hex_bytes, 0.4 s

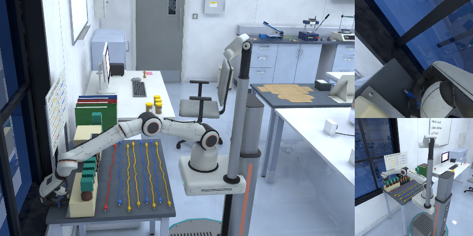R -539 1105 1434, 18 92 36, -96 24 -13, 0, tips 24 52 155, 26 79 155, 9 61 100, -14 57 89, -30 57 80. Base. Camera 1109, 2 40 92, 100 -4 0

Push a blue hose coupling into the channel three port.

93583574871780A858FFF8008008008008008008027FB7BB80380F7BA7FA8117CD800800800
